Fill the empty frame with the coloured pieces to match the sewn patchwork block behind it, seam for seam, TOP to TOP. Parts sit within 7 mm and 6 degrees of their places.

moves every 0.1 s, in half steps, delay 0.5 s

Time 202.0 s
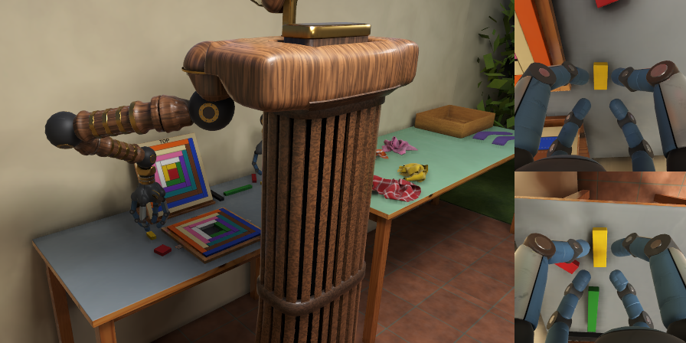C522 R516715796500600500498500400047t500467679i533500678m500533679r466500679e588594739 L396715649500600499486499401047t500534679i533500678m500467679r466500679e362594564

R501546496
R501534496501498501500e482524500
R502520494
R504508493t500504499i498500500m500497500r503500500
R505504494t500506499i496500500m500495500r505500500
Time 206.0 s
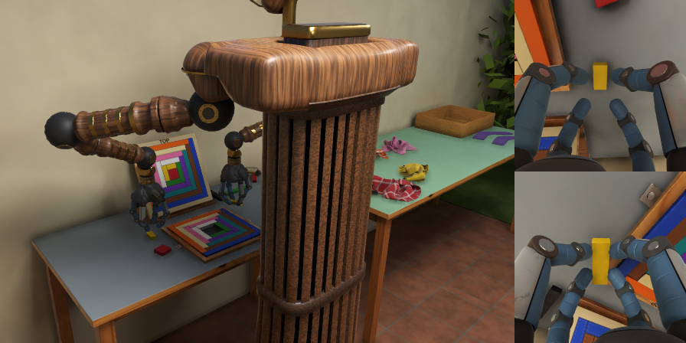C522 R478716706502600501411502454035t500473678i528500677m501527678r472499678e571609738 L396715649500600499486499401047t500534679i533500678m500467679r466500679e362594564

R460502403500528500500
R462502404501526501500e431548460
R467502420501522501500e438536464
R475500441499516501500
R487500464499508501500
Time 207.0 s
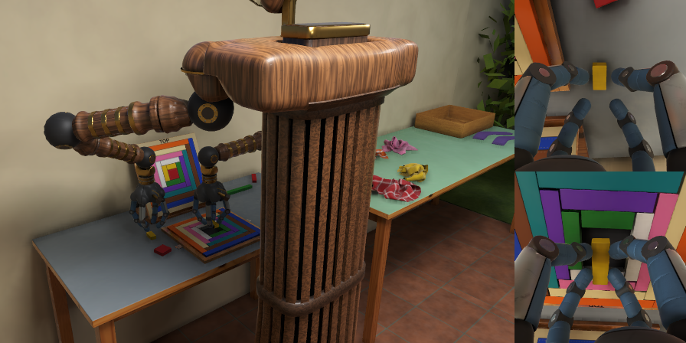C522 R457717659502600501400502505035t500473678i529500677m501528678r472500678e538636722 L396715648500600500486500401047t500534679i533500678m500467679r466500679e362594564

hold
R504500501
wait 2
R503498500
hold
R504500498501502501500 L503500500
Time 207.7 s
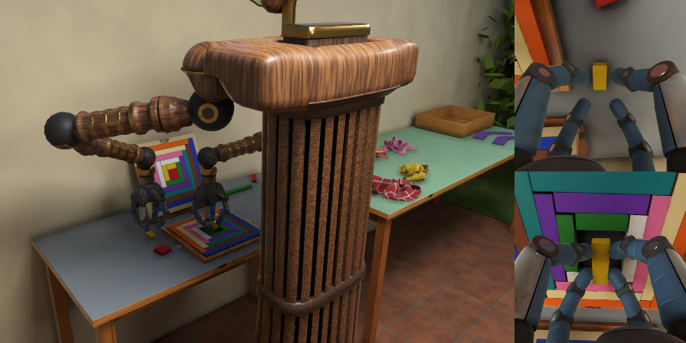C522 R456717658502600501400502505035t500473678i529500677m501528678r472500678e537637721 L396715648500600500486500401047t500534679i533500678m500467679r466500679e362594564

R505508494512502511500 L503506500
R507514493522500520500 L503514500
R507516493521500521500 L503516500
R505512494514500515500 L503516500
R507508495507500507500 L503516500
R508506494501500501500i498498500r501501500 L503516500
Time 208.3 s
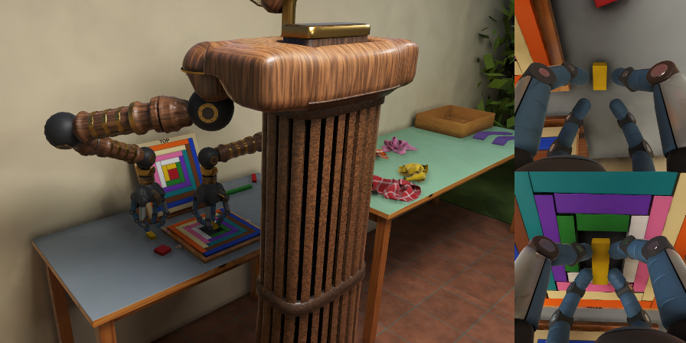C522 R457718659501600502400501506035t500473678i529500677m501528678r472500678e538637721 L396715648500600500486500401047t500534679i533500678m500467679r466500679e362594564

R504508496493500493500t500501500i499499500m499499500 L503512500
R500510500485500487500t500499500i501500500m500501500r499500500 L503510500
R499512504482500484500t500498500m500501500r499500500e497496503 L501508499
R498512506482500484500t500498500i502499500m500502500r498500500e495496503 L501508499
R498506506487500491500t500498500i502499500r498500500e496496502 L503506500
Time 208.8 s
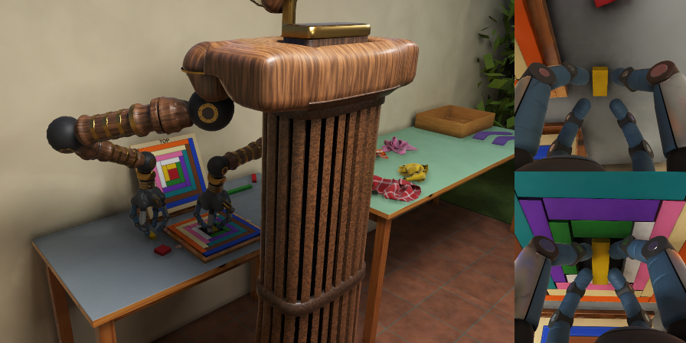C522 R457721657488598516401487505035t500473678i529500677m501528678r472499678e539639719 L396720649500600499486499401047t500534679i533500678m500467679r466500679e363597564

R499498504493500499500 L503506500
R504492504489500509500 L503506500
R506490502481500521500t500498500m500501500r499500500 L504506498
R504490501477500525500m500502500r498501500 L504504498
R498490496477500525500t500498501i501500501r498501501 L503502500
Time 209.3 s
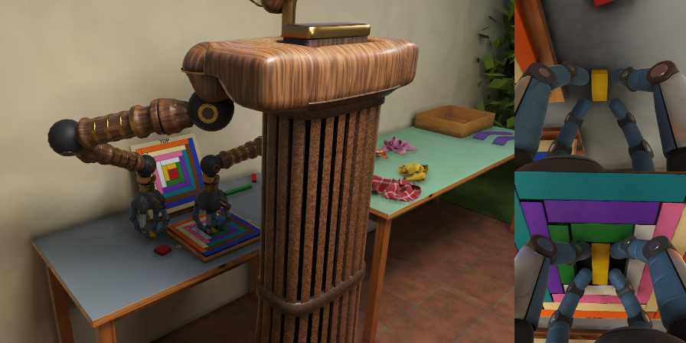C522 R457724658500600502400500506039t500471678i530501678m501530678r470499678e538639719 L396723648500600500486500401047t500534679i533500678m500467679r466500679e364600565

R485494484485500516500m499502501
R475496477i501500501 L500502500t500498500i498500500m500502500r502500500
R476498479t500499500i501500500 L499504499t500495500i496500500m500505500r505500500
R485500484 L500504497
Lt500496500i496500500m500504500r505500500
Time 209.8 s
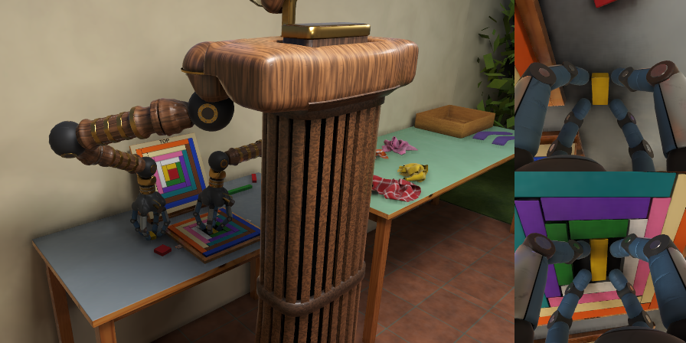C522 R457722658486598488401487506044t500468678i531500678m501531678r468500678e551640721 L396725648500600500486500401047t500534679i533500678m500467679r466500679e364601565

R501498496r500501500 L506498500t500498499i497500499m500503499r503500499
Lt500497498i495501497m500506497r505500497
Lm499505497
R501498499t500501500 Lt500497499i496501499m499505498r505499498
R504494501503500500500r502502499 L501490499
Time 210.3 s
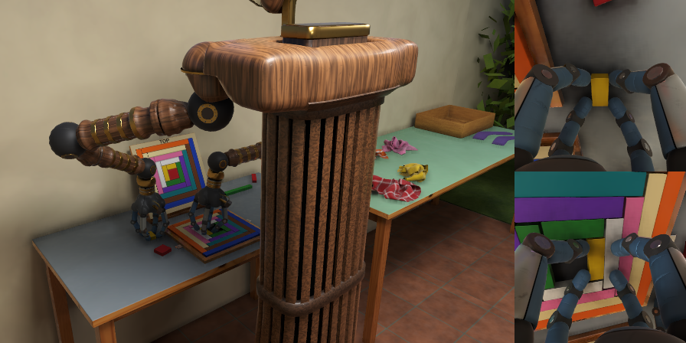C522 R451722653482597484402483507047t500466679i533500679m500533679r466499679e552643719 L396726648500600500486500401039t500529679i530500679m500471679r470500679e364602565

R509486505505500497500m500501500r501502499 L501478499i496501499
R509472505509500490500t500499500 L501464499m498503499e494476500
R510460506512500484500t500497500i503500500m500503500r497499500 L504456501500502500500i496502498e493470502
R536464526511500488500t500492500i508500500m500508500r492499500 L522458506500514500500e495472512
R564476549505500494500t500489500i511500500m500511500r489499500 L542466510500528500500e499476528
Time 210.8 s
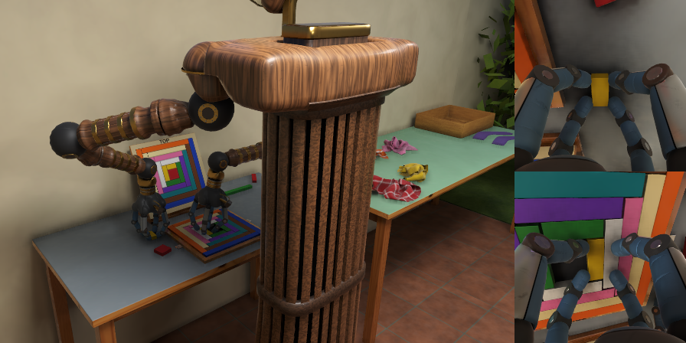C522 R451722653482597484402483507047t500466679i533500679m500533679r466499679e552643719 L396726649500600499486499401034t500528678i528499678m501473677r472501678e364602565

R587482561503500497500e581460535 L556478515500536500500
R595482565503500497500t500496500m500505500 L560488516500538500500
R593480567504500496500 L556496515500538500500t500497499i497503499m497503499r503497499
R589480566502500494500 L550498513500538500500
R589482566502500494500 L549500511500536500500
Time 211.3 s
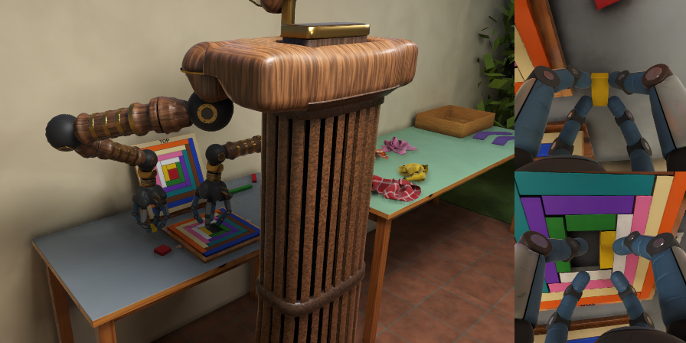C522 R457714658490599492401491506057t500462679i538500678m500538679r462500678e548638722 L399717649500600500479500402034t500527678i527499678m502473678r473501678e363596565

R589482566502500494500e593442513 L546502511500536500500e510496546
R590482564502500494500e591436509 L547502513501538499500e511494548
R590480564504500496500 L547502513501538499500
R590480564504500496500 L547502510500536500500i496504499m496504499
R589480563504500496500 L546502509500536500500
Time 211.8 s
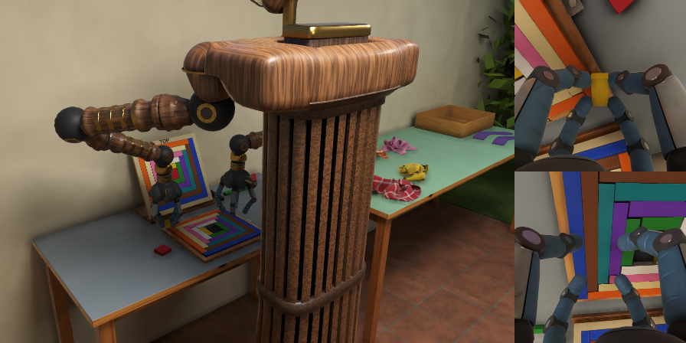C522 R482709676493600495400493506070t500455679i545500679m500545679r456500679e574627730 L413714653500600500446500416034t500527678i528499678m501473678r473501678e364593576

R587482564502500494500 L546500509500536500500
R589480563502500494500 L545500510500538500500
R587480564e579430474 L546502511500538500500e520494547
R583480560503500497500e571432472 L546502511500536500500e521496548
R568484547e551448476 L549502511500536500500e524498548
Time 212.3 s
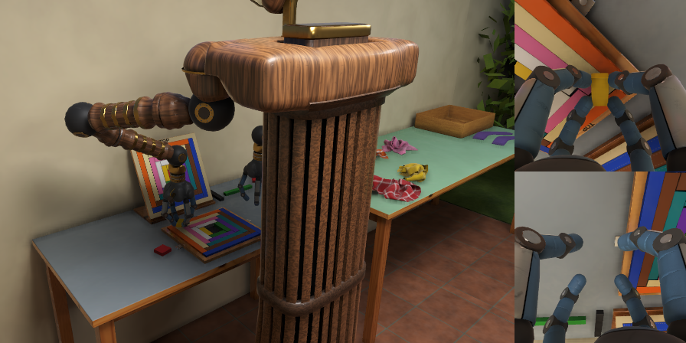C522 R506704694496600497400496506070t500455679i545500679m500545679r456500679e601610730 L426715657500600500420500440034t500527678i528499678m501473678r473501678e367592587

R547490531 L550502510501538501500e526498550
R524494516501502499500 L552502511503538500500e528500549
L553502512501536499500e531498552
R499498499501500499500 L550502513500530500500e530500548
L543502509500524500500
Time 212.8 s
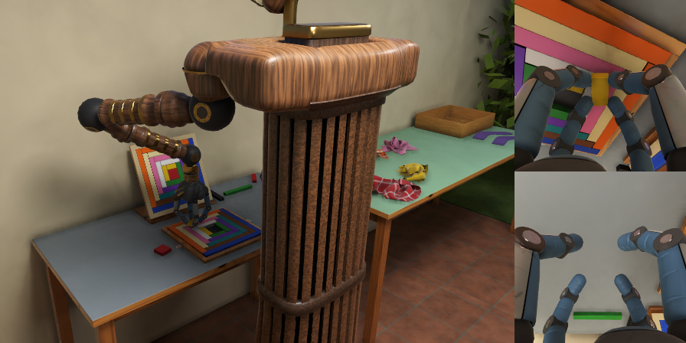C522 R530699712499600499400499505070t500455679i545500679m500545679r456500679e625592723 L439716661500600500404500472034t500527678i528499678m501473678r473501678e372591600

R500498497 L526500504500514500500
L508498500
L500498497501500499500
hold
hold
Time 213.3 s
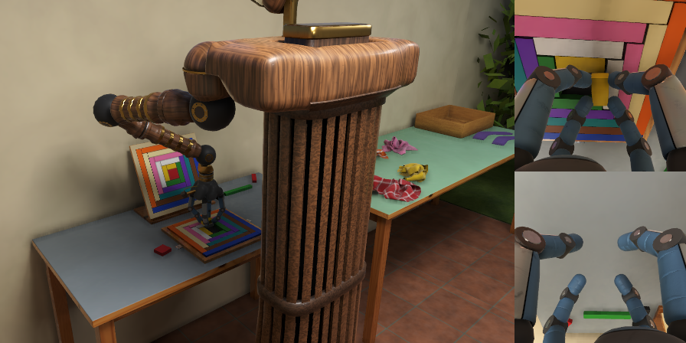C522 R534699715500600500400500506070t500455679i545500679m500545679r456500679e630587720 L453717665500600500400499504034t500527678i528499678m501473678r473501678e380591613

hold
R500500497 L500498497
hold
R498498496
hold
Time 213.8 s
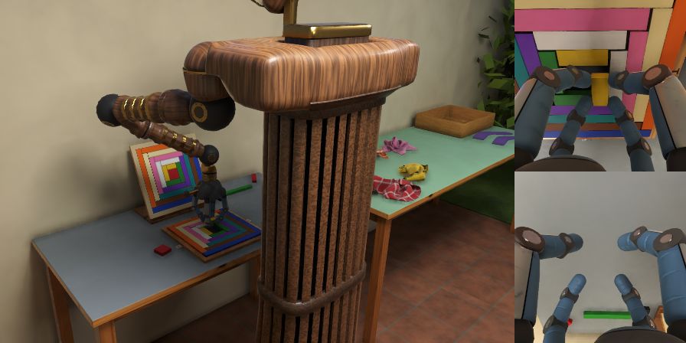C522 R534698715500600500400500506070t500455679i545500679m500545679r456500679e630587720 L455717665500600501400500508034t500527678i528499678m501473678r473501678e382591616

hold
hold
L500508497
L497518497
L497518497
L499510499
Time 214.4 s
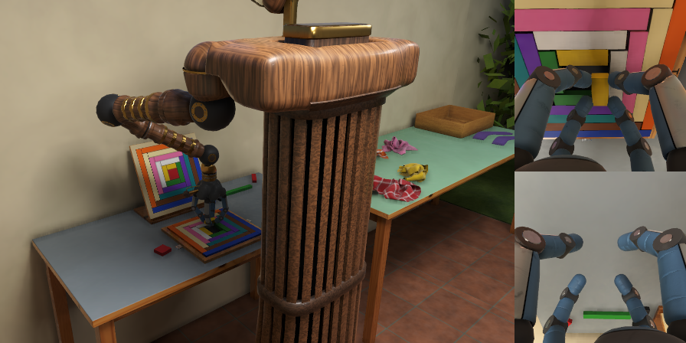C522 R534699715500600500400500506070t500455679i545500679m500545679r456500679e630587720 L455717665500600501400500508034t500527678i528499678m501473678r473501678e382591616

L500504500
L500502500t500498499i497503498m497503498r502497499
Lt500499500i499501500m499501500r501499500
Lt500501500i501500500m500499500r499500500
Lt500501500i502500500m500498500r499500500
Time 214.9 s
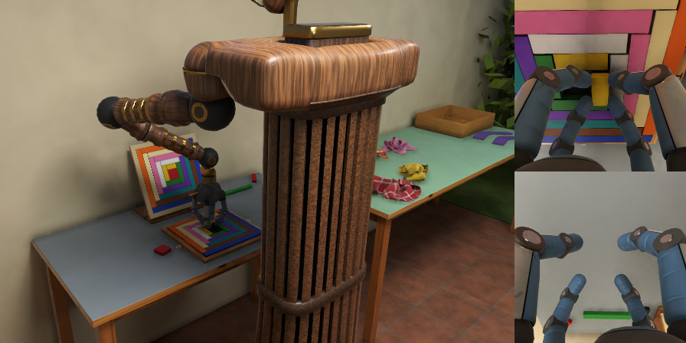C522 R534699715500600500400500506070t500455679i545500679m500545679r456500679e630587720 L455720665500600501400500508034t500527678i528499678m501473678r473501678e382593615

Lt500502500i502501500m500498500r498500500
Lt500503500i503501500m499497500r497500500
Lt500505500i504501500m499494500r495499500
Li504500500
Lt500503500i503500500
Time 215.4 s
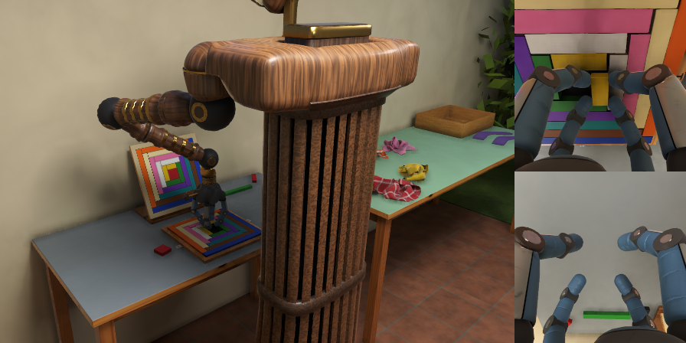C522 R534699715500600500400500506070t500455679i545500679m500545679r456500679e630587720 L455721665500600501400500508036t500528678i529499679m501472679r472501678e382594616

Lr498500500
hold
hold
L500490497
L500482497
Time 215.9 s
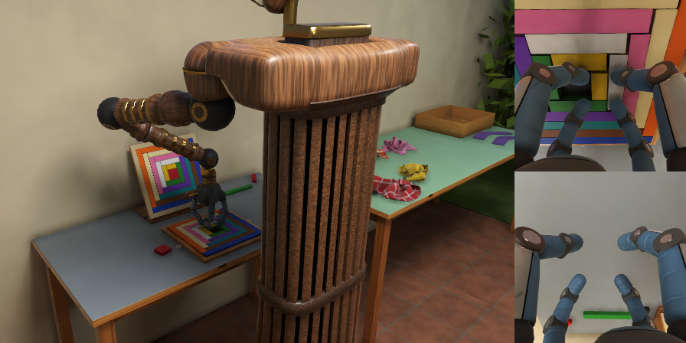C522 R534699715500600500400500506070t500455679i545500679m500545679r456500679e630587720 L455721665500600501400500508047t500534678i533500678m501466678r467500678e382594616

L499468499
L495458493500498500500t500502500i502500500m499498500r498500500
L476470470499486501500e479474476
L455490449500472500500m500498500e464488447
L447500439500466500500
L447502439500464500500
L451502443500462500500
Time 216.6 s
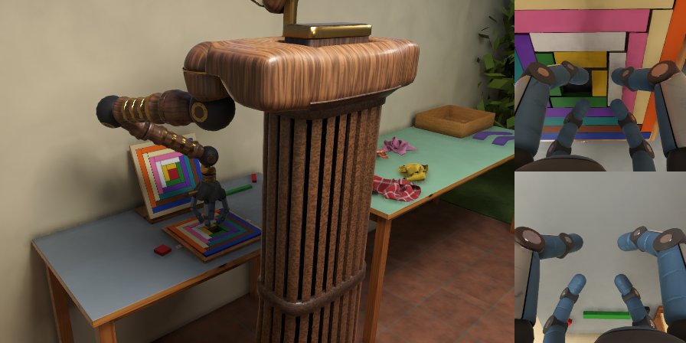C522 R534699715500600500400500506070t500455679i545500679m500545679r456500679e630587720 L454717666500600501400500508049t500534678i534500678m501466679r465500678e381592615

L456502447499462499500
L457500449499464499500e476502436
L456500450500464500500
L456500450500464500500
L456502450500462500500
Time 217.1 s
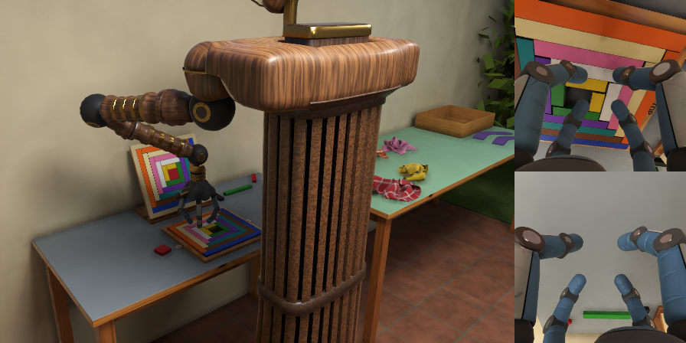C522 R534699715500600500400500506070t500455679i545500679m500545679r456500679e630587720 L444714654500600501401500484053t500536678i536500678m500463679r464500678e372589600

L454502449499462501500
L453500445499464501500e486496426
L450500442500464500500e490494421
L449500444500464500500
L456500450500470500500
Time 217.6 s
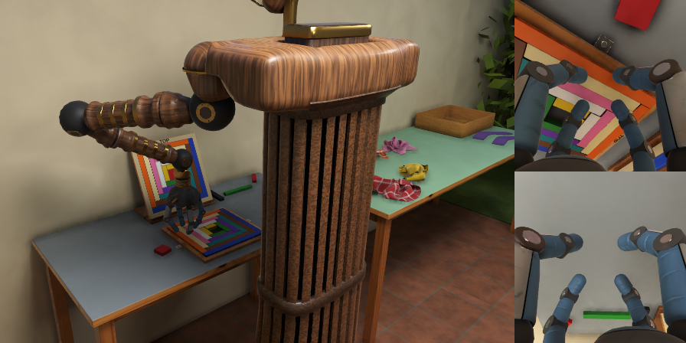C522 R534699715500600500400500506070t500455679i545500679m500545679r456500679e630587720 L432714640500600500413500451053t500536678i536500678m500463679r464500678e365590580

L466500459500480500500
L482500476500490500500
hold
L500500500
hold
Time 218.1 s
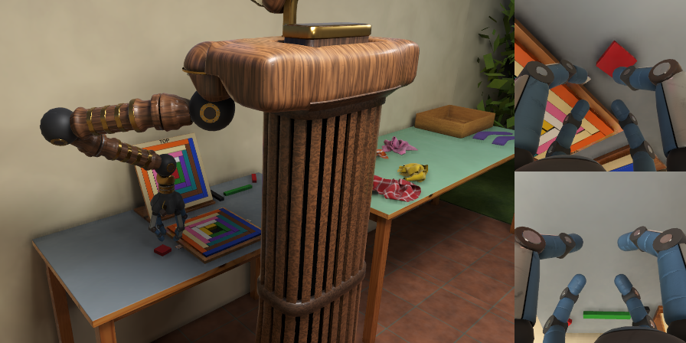C522 R534699715500600500400500506070t500455679i545500679m500545679r456500679e630587720 L418714626500600500436500423053t500536678i536500678m500463679r464500678e361590557

hold
hold
L500524497
L501546499
L501550499
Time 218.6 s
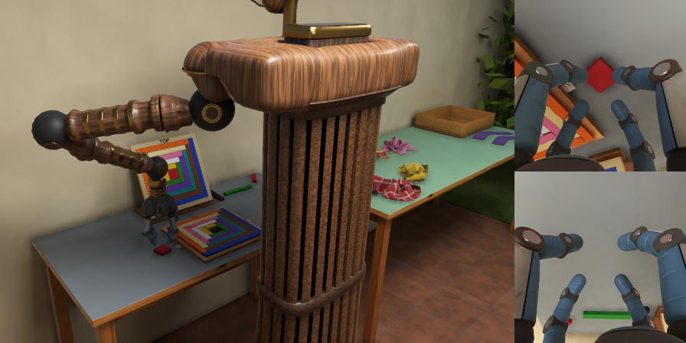C522 R534699715500600500400500506070t500455679i545500679m500545679r456500679e630587720 L413714621500600500443500418053t500536678i536500678m500463679r464500678e361590549

L500540497t500498500i498500500m500502500r502500500
L500524497t500496500i496500500m500504500r504500500
L501510499m500504500e501502511
Lt500496500i496500500m500505500r504500500e499496513
Lt500496500i496500500m500505500r504500500
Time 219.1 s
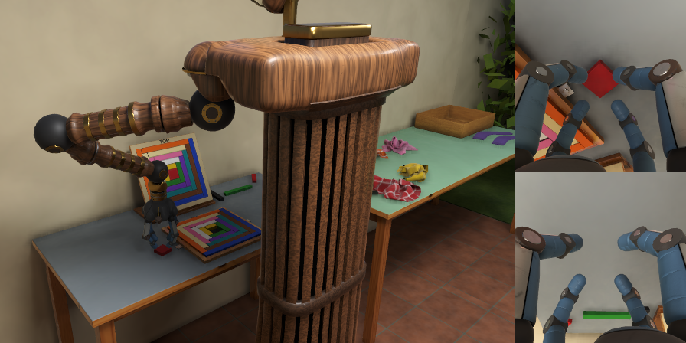C522 R534699715500600500400500506070t500455679i545500679m500545679r456500679e630587720 L414720621500600500443500418053t500536678i536500678m500463679r464500678e362594550

Lt500501500i499500500m500501500r500499500
Lt500498499i495500498m500505498r505500498
L500498497t500497498m500506497
L500490497m500505497
L500480497
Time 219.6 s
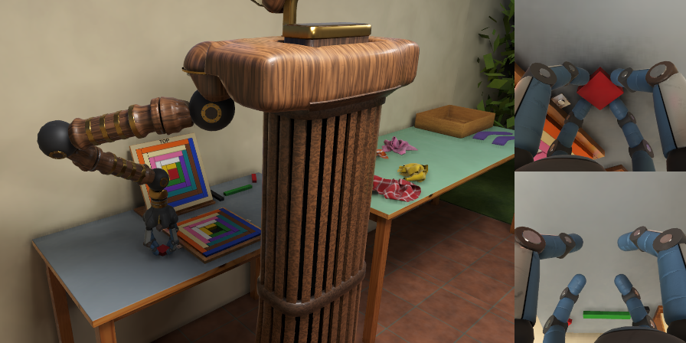C522 R534699715500600500400500506070t500455679i545500679m500545679r456500679e630587720 L414726621500600500443500418046t500532679i533500679m500467679r467500679e362597551

L501468499m500504498
L504458501
L524456518500504500500
L546464536500508500500
L568480553500510500500
L580494560500512500500
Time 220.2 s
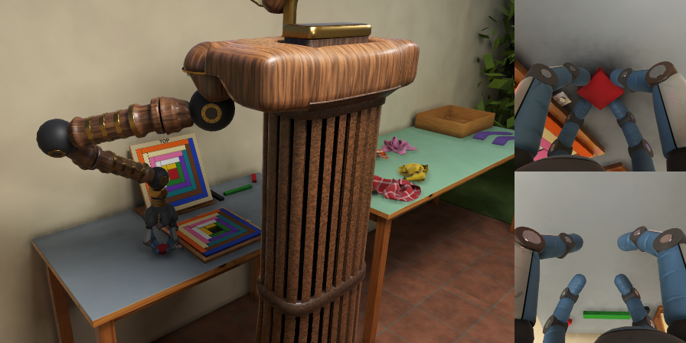C522 R534699715500600500400500506070t500455679i545500679m500545679r456500679e630587720 L414724621500600500443500418044t500532678i532500679m500468678r468500679e362596551

L586502566500514500500e522534608
L585504564500514500500e528530610
L586504563501514499500
L586504563501514499500
L584504562503514500500
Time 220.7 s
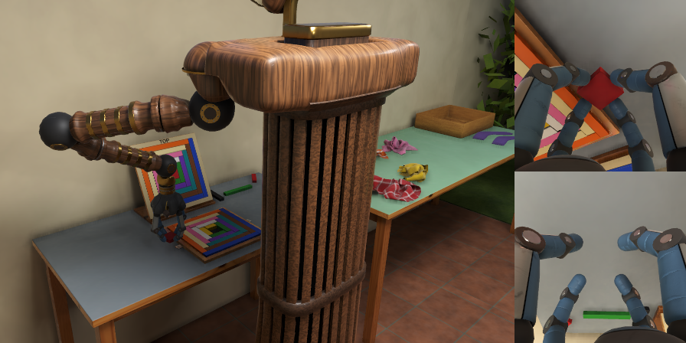C522 R534699715500600500400500506070t500455679i545500679m500545679r456500679e630587720 L423714628500600500439500421044t500532678i532500679m500468678r468500679e362594560

L579506559503512500500e548526591
L562504547500508500500
L544502531501506499500
L522500511
L504498501
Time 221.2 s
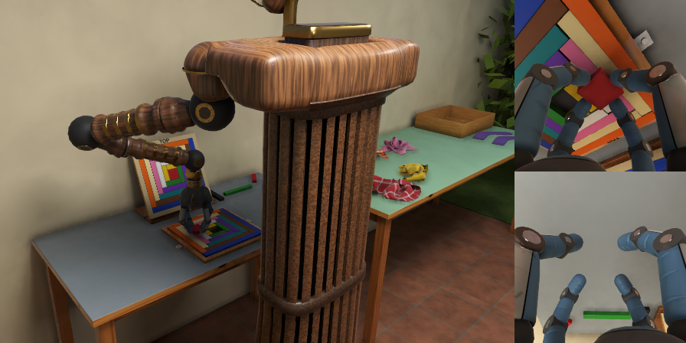C522 R534699715500600500400500506070t500455679i545500679m500545679r456500679e630587720 L446716646500600500429500429044t500532678i532500679m500468678r468500679e370603588

hold
hold
L501510499500500503500
L501520499498500506500
L501518499
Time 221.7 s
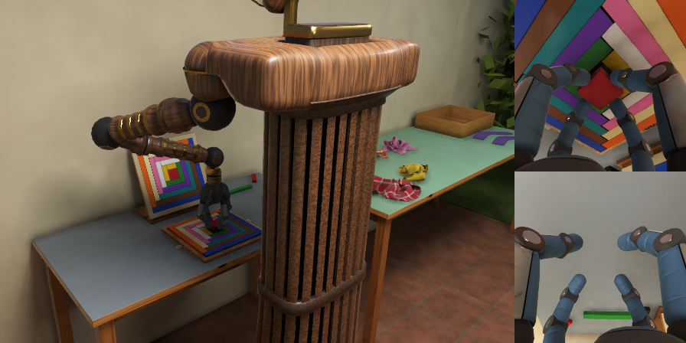C522 R534699715500600500400500506070t500455679i545500679m500545679r456500679e630587720 L461717658500600500424500435044t500532678i532500679m500468678r468500679e379608604

L501510499
L500506497
Li496501498m500503499r504500498
Lt500499500i499500500m500501500r501500500
Lt500501500i501500500m500499500r499500500
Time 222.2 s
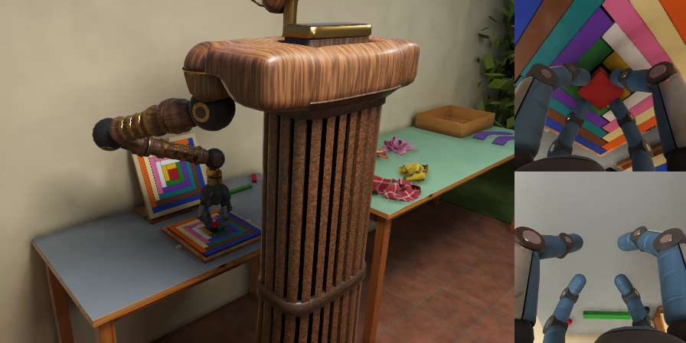C522 R534699715500600500400500506070t500455679i545500679m500545679r456500679e630587720 L461719658499600500424499435044t500532678i532500679m500468678r468500679e381610606

Lt500502500i501500500m500499500r498500500
Lt500502500i502500500m500498500r498500500
Lt500503500i503500500m500497500r497500500
Lt500503500i504500500m500496500r497500500
Li504500500r497500500
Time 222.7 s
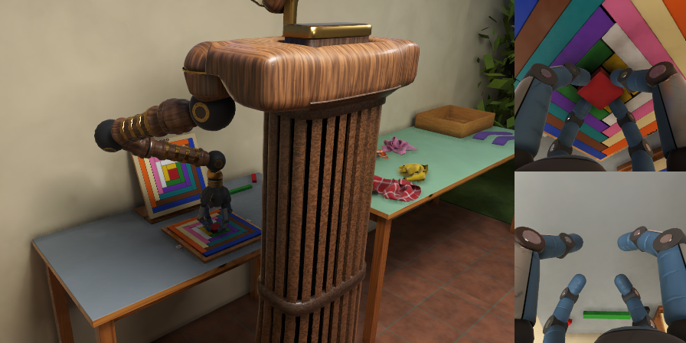C522 R534699715500600500400500506070t500455679i545500679m500545679r456500679e630587720 L461721658498600499424498435045t500532679i532500679m500468679r468500679e381611606

hold
Lt500501500
Lm500499500
hold
hold
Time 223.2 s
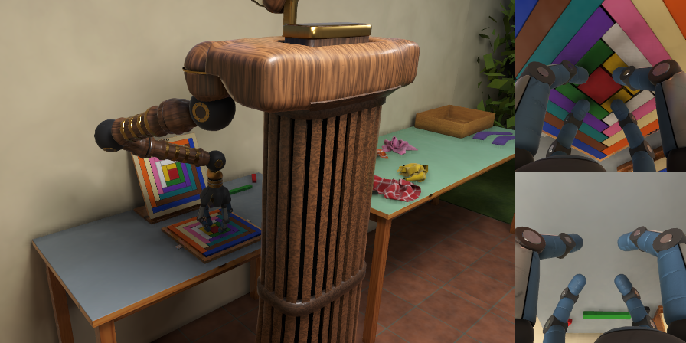C522 R534699715500600500400500506070t500455679i545500679m500545679r456500679e630587720 L461721658498600499424498435053t500536679i536500679m500464679r464500679e381611606

L500492497
L500482497
L500466497
L495456493t500503500i503500500m500497500r497500500e490474499
L474464472t500507500i507500500m500493500r493500500e474468475
L447478448e458466444
L432484432e452466422
L426484426e452464412
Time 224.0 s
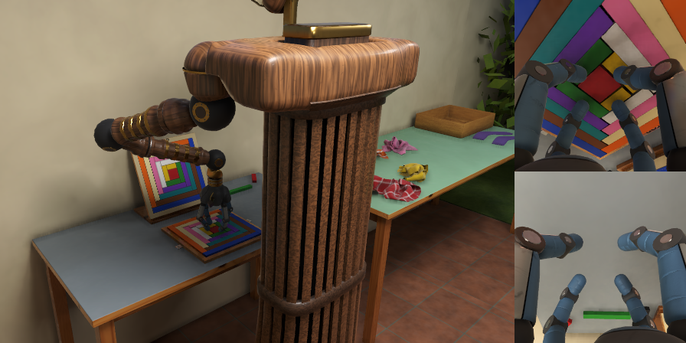C522 R534699715500600500400500506070t500455679i545500679m500545679r456500679e630587720 L461719658498600499424498435056t500538679i538500679m500462679r463500679e381610606

L425484425499500499500e455458406
L425484428e462456407
L426482429e466448408
L428484428
L428484428500500500500
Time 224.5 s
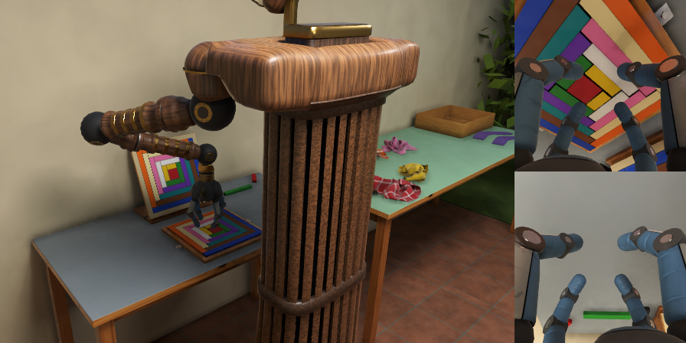C522 R534699715500600500400500506070t500455679i545500679m500545679r456500679e630587720 L451711649498600500424499435069t500544679i544500679m500456679r456500679e372601595

L426484426
L425482425e492440404
L426482426e496434408
L426484429e502434411
L428484428499500499500e509436417
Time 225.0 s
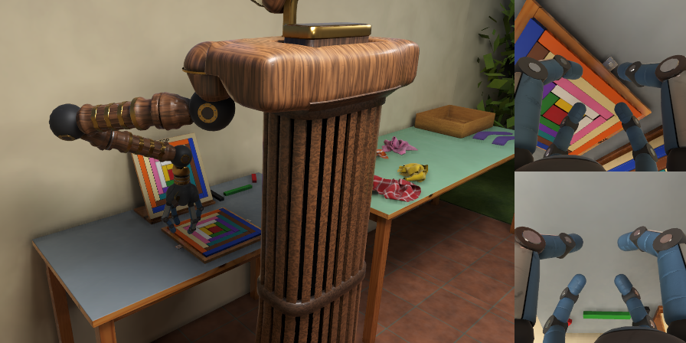C522 R534699715500600500400500506070t500455679i545500679m500545679r456500679e630587720 L431707629499600500424499435069t500544679i545500679m500455679r456500679e362589568

L428482428e515442411
L431484430e522472397
L446488447e520488414
L464492462e513482455
L481494483
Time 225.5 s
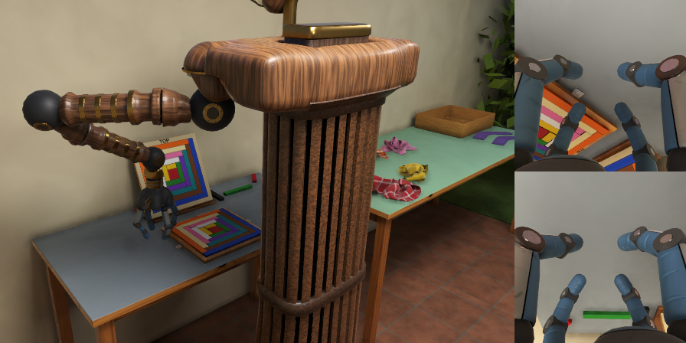C522 R534699715500600500400500506070t500455679i545500679m500545679r456500679e630587720 L411702610499600500424499435069t500544679i545500679m500455679r456500679e360573541

L496498496
hold
hold
hold
hold
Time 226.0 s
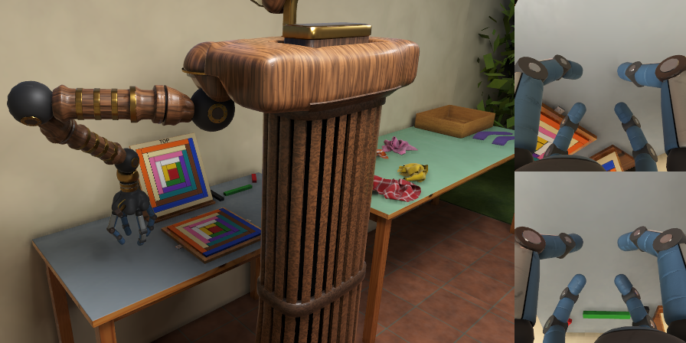C522 R534698714500600500400500506070t500455679i545500679m500545679r456500679e630587720 L395699594500600500424500435069t500545679i545500679m500455679r456500679e365563518

hold
L503500500
hold
hold
hold
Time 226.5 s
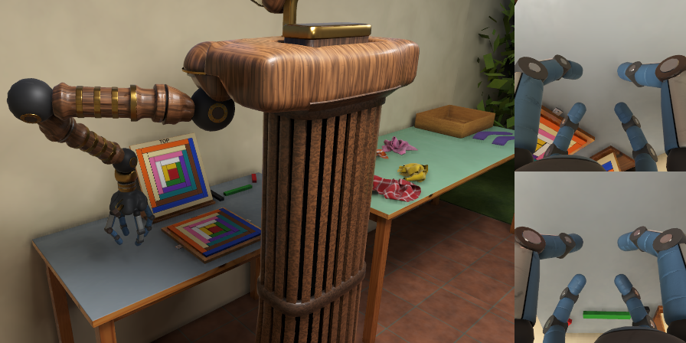C522 R534699715500600500400500506070t500455679i545500679m500545679r456500679e630587720 L394698594500600499424499435069t500545679i545500679m500455679r456500679e365562518

hold
hold
hold
hold
hold
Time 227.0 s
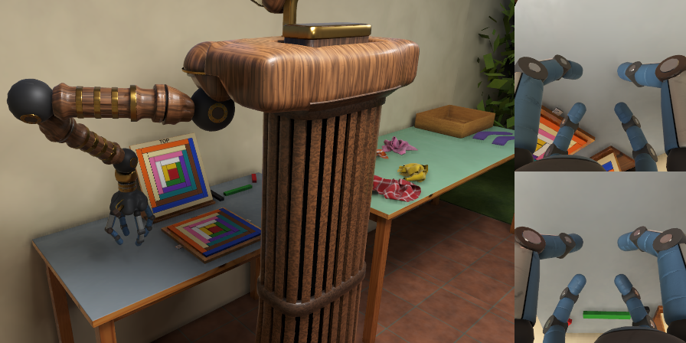C522 R534699715500600500400500506070t500455679i545500679m500545679r456500679e630587720 L394699594500600499424499435069t500545679i545500679m500455679r456500679e365563518

hold
hold
hold
hold
hold
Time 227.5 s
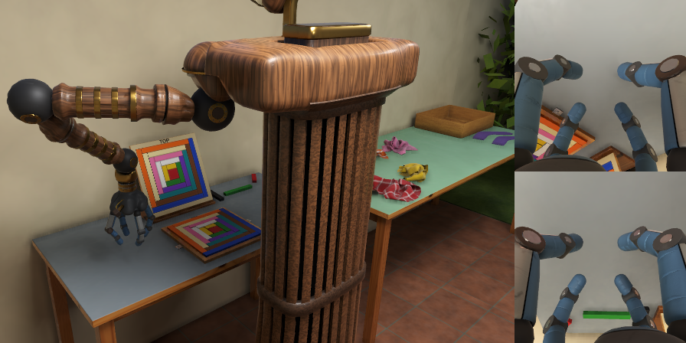C522 R534699715500600500400500506070t500455679i545500679m500545679r456500679e630587720 L394699594500600499424499435069t500545679i545500679m500455679r456500679e365563518

done
